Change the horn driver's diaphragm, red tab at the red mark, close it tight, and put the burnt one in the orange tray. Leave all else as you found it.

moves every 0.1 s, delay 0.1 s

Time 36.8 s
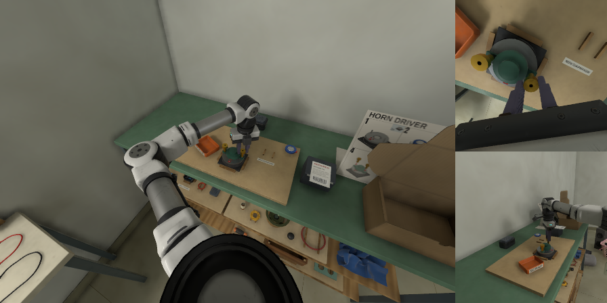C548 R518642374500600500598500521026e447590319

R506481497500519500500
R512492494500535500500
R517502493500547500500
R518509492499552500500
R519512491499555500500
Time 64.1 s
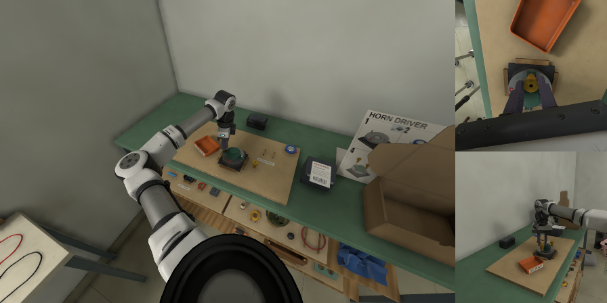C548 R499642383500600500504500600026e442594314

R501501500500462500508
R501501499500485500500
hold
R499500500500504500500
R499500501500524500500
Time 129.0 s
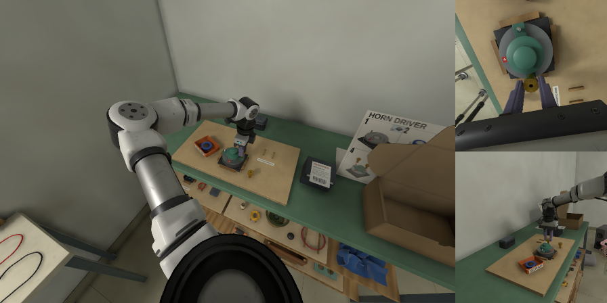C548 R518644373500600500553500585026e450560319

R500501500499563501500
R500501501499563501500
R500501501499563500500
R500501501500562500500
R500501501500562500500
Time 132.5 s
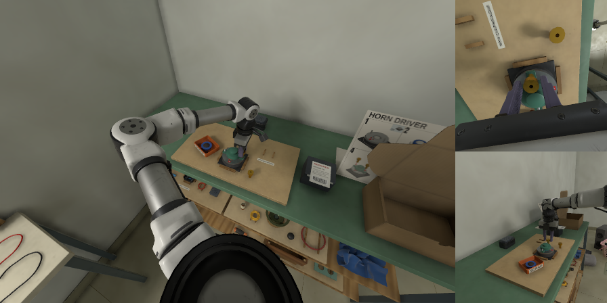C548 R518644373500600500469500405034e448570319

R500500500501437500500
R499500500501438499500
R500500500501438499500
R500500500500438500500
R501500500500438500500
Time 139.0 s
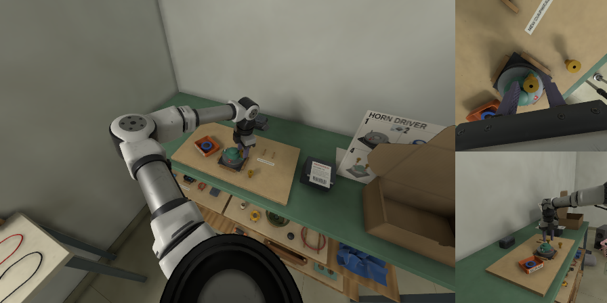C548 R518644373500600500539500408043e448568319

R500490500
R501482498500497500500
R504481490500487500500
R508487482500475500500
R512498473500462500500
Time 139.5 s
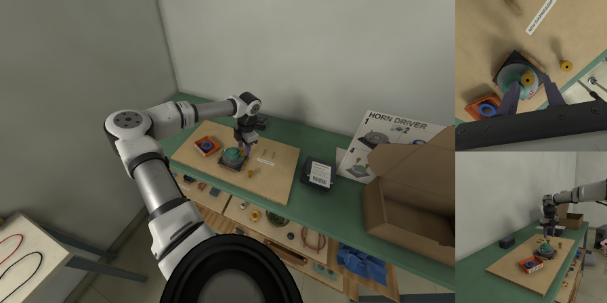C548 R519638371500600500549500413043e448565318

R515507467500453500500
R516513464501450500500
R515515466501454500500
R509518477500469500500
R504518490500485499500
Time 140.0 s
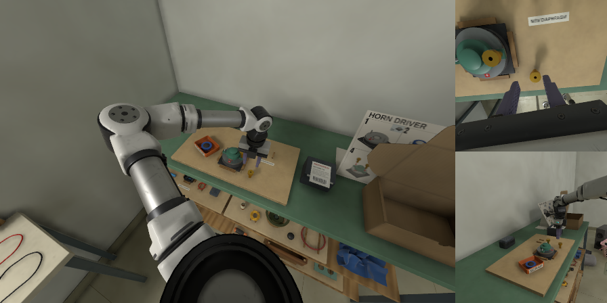C548 R526642354499600501596501473043e448560317

R501513498500495499500
hold
R500500500
hold
R500502500
R500509499
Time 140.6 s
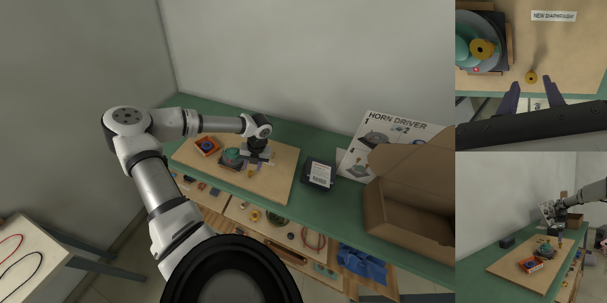C548 R527646353500600501598500480043e448562318

R500516498499500500500
R500518498
R500516500
hold
R500503500
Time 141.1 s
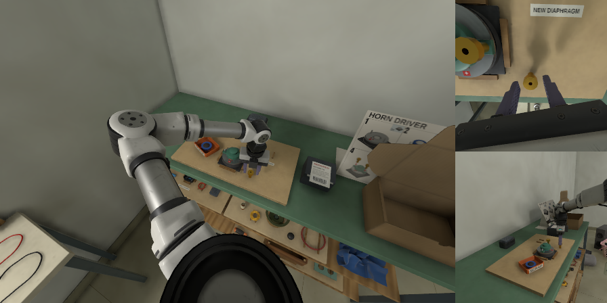C548 R527653352500600500598500480043e448566319

R500500500500501500478
hold
R500500500500500500500
hold
hold
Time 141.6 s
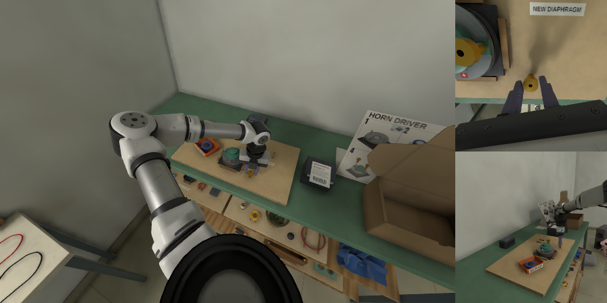C548 R527654352500600500598500480026e448566319

hold
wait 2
R500490500
R500480500
R499473500500499500500
R498473502500496500500
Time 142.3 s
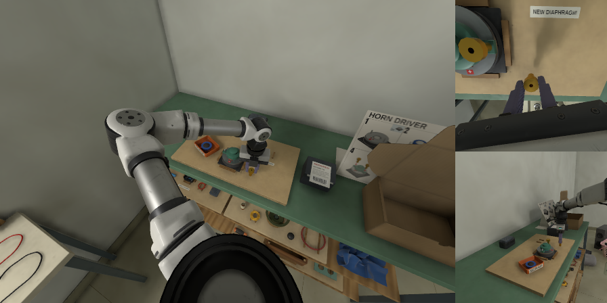C548 R527649352500600500598500480026e448564318

R495474506500488500500
R490477511500479500500
R483481518500466500500
R478485523501456500500
R476490526501450500500
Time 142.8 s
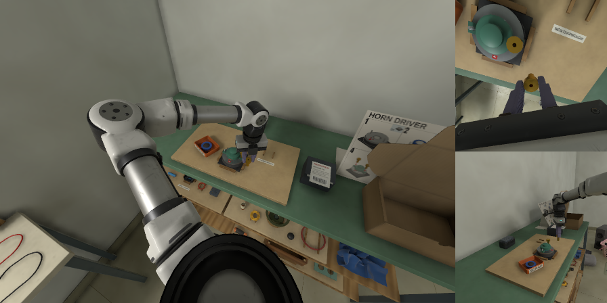C548 R522637358500600500598500518026e446557315

R475493527501448500500
R475494528500448500500
R475495527500448500500e499497498
R475495527501448500500
R475495526501448500500
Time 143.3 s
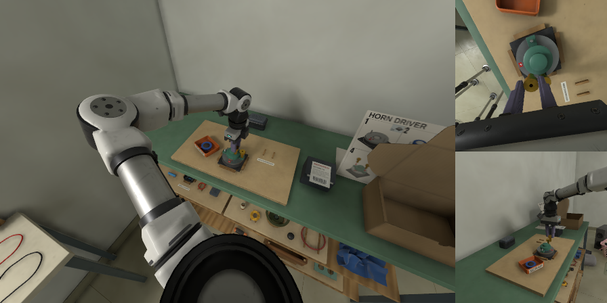C548 R509634372500600500545500589026e445553312

R475498526501448500500
R477504524501452500500
R485512516501469500500
R493518507500487500500
R499514501500497500500
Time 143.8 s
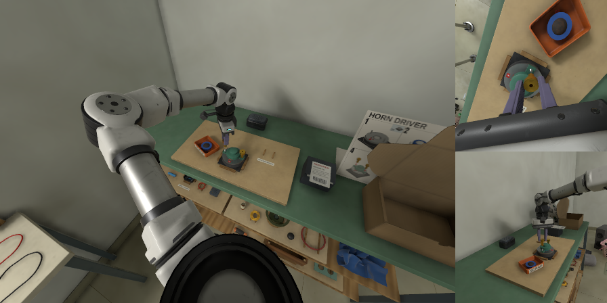C548 R499635383500600500474500597026e447552313

hold
R500500500
hold
hold
R500502500
R500503499
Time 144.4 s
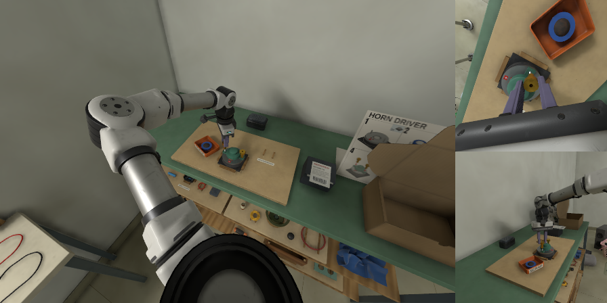C548 R499639383500600500472500596026e447554314

R500504499
R500505500
R500505500
R500505500
R500505500
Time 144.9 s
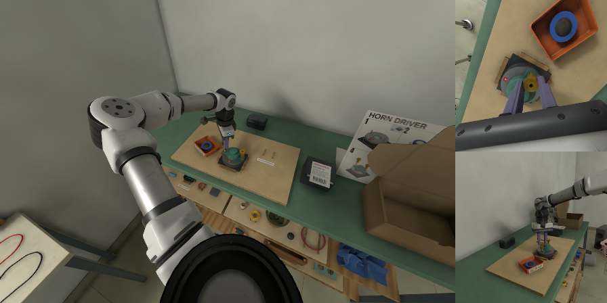C548 R498641383500600500472500596026e447555314

R500505500
hold
hold
R500501501500523500500
R500501501499547500500
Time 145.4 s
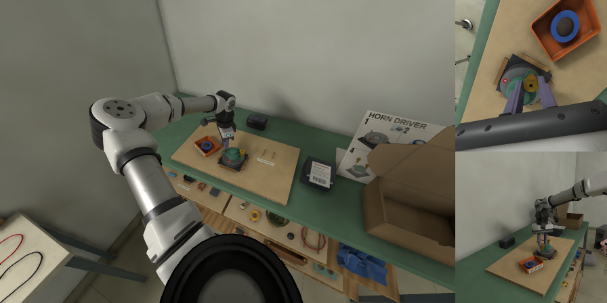C548 R498643383500600500472500596026e446556315

R500501500499559500500
R500501500499559500500
R500501500500560500500
R500501500500560500500
R500501500499560501500
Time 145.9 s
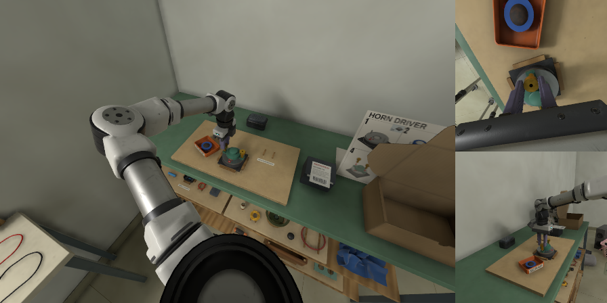C548 R499643383500600500561500579026e445560315

R500501500499559501500
R500501500499559500500
R500501500499559500500
R500501500499560500500
R500501500499560500500
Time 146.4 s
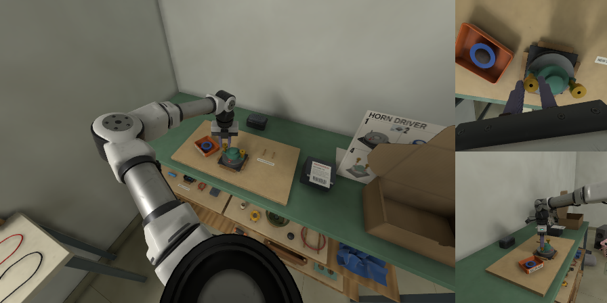C548 R499643383500600500599500486026e443564315

R500501500499559500500
R500502500500559500500
R499502500500559500500
R499502500499560501500
R499502500499560501500
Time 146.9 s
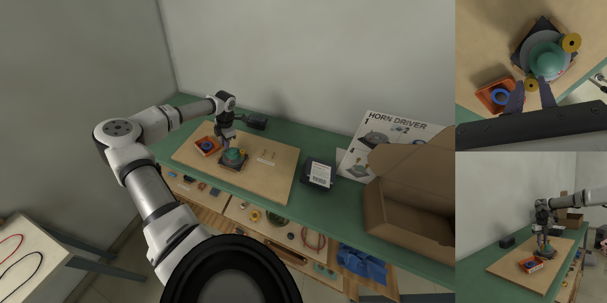C548 R499643383500600500537500407026e442568314

R500502500499559501500
R500502500499559500500
R499502500499559500500
R499502500499560500500
R499502500499560501500
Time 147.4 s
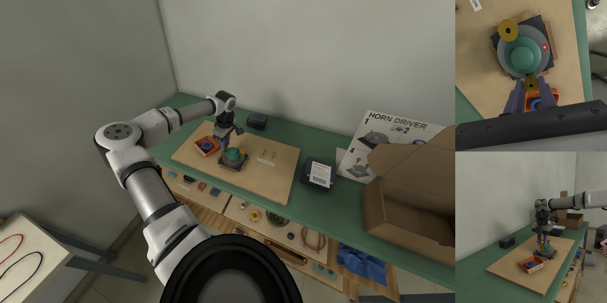C548 R499643383500600500437500422026e442570314

R500502500499559501500
R500502500499559501500
R500502500499559500500
R499502500499556500510
R500502500499536501508
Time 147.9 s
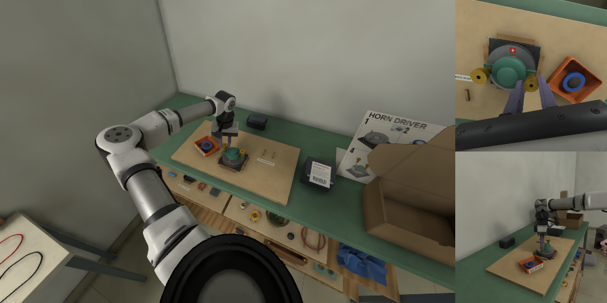C548 R499643383500600500401500516026e441572314

R500502500500515501500
hold
R499500500500496500500
R500500500500475500500
R500500500500452500500
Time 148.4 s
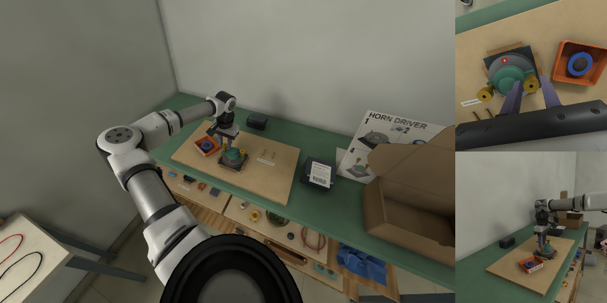C548 R499643383500600500411500546034e441573314

R500500500501440500500
R500499500501438500500e499500499
R500499500501438499500
R500500500501437499500
R500501500500437500500
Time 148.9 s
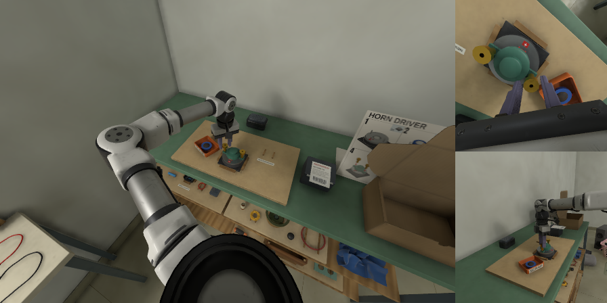C548 R499643383500600500407500462034e442572314

R500500500500438500500
R500499501501438500500
R500500500501438500500
R500500500501438500500
R500500500501438500500
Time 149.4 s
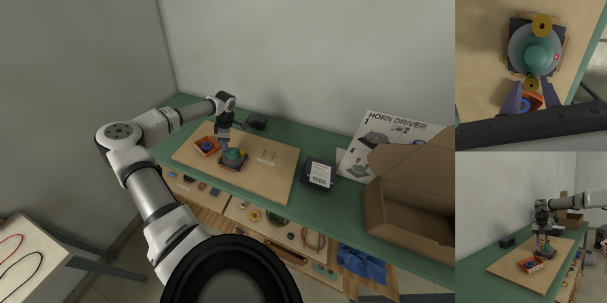C548 R499643383500600500504500400034e442570314

R500500500501437500500
R500500500501437499500
R500500500501438499500
R500500500500438500500
R500500500500438500500
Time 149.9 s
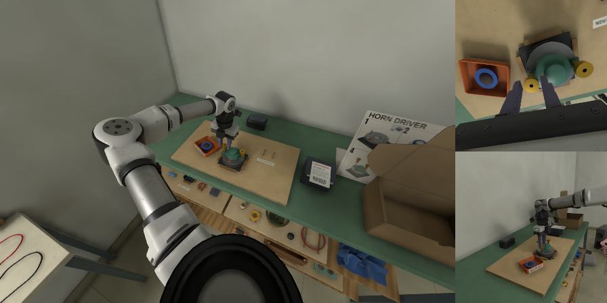C548 R498643383500600500591500459034e443567314

R500499500501438500500
R500500500501438500500
R500500500501437500500
R500500501501437500500
R500500500500438500500
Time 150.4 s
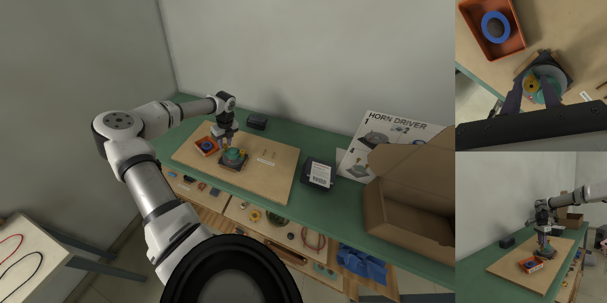C548 R498643383500600500577500563034e444562315

R500499500501438499500
R500499500501438500500
R500500500500437500500
R501500501500442500487
R500500500500462500500
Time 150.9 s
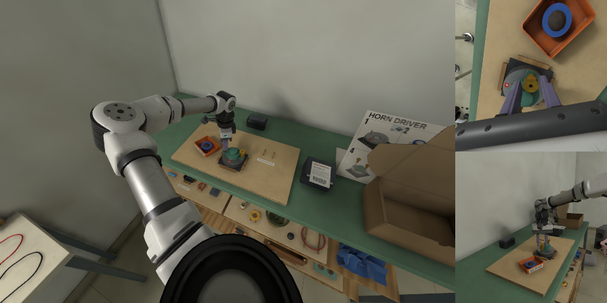C548 R499643383500600500478500598034e446557315

R500499500501485500500
hold
hold
hold
R499501500500500500500
hold
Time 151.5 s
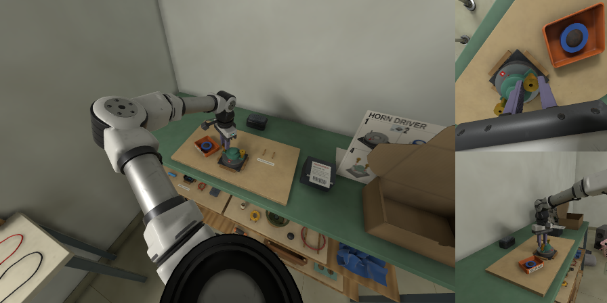C548 R499643383500600500447500585026e447555315

hold
R500501500500525500500
R500501500499549500500
R499501500499561500500
R499501500499562500500
R499501500500563501500
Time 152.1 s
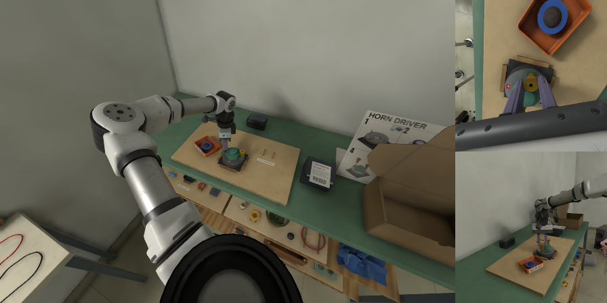C548 R499643383500600500509500600026e446558315

R499501500500563501500
R499501501499563501500
R499501501499563501500
R499501501499563500500
R499501501499562500500
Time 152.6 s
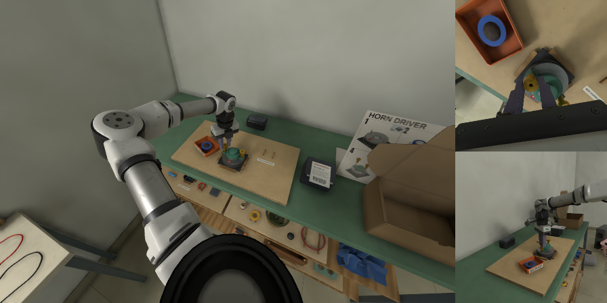C548 R499643383500600500594500535026e444563315

R500501501500562500500
R500501501500562500500
R500501501500563500500
R500501500500563500500
R500501500500563501500
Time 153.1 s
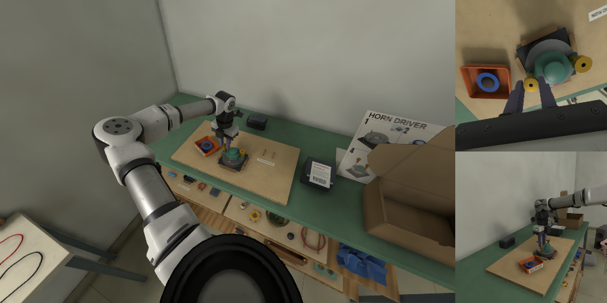C548 R499643383500600500573500432026e443566314

R500501500499562501500
R500501500499562500500
R500501500499562500500
R500501500499563500500
R500501500499563500500
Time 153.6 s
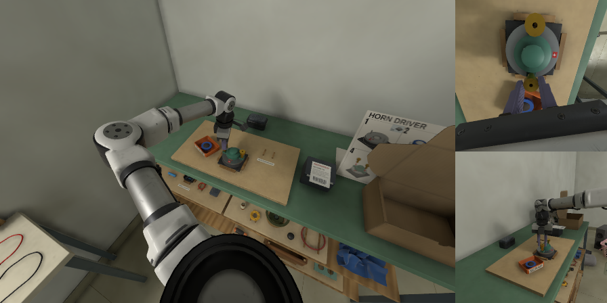C548 R498643383500600500473500404026e442569314

R500501500499563501500
R500501500499562501500
R500501499499562501500
R500501499499562501500
R500501499499563501500
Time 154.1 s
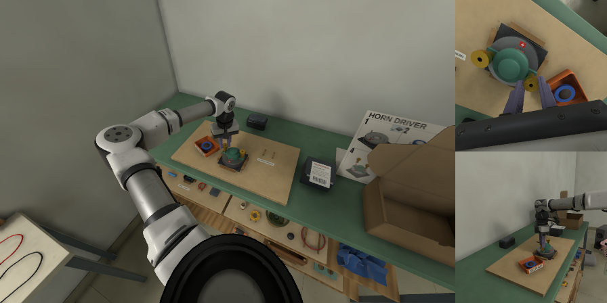C548 R499643383500600500402500482026e441572314

R500501499499559501510
R500501499499538501508
hold
hold
R499501499500500500500
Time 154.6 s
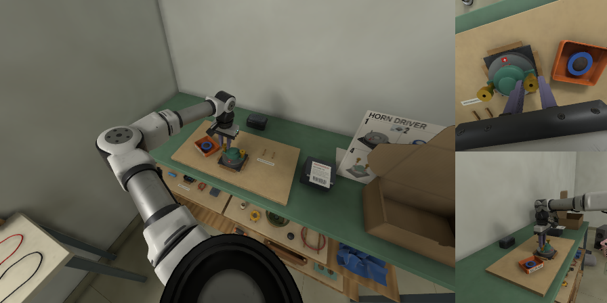C548 R499643383500600500412500547033e441573314

R500500500500500500500
R500500500500496500500
R501500500500475500500e501501501
R500500500500453500500
R500500501500440500500
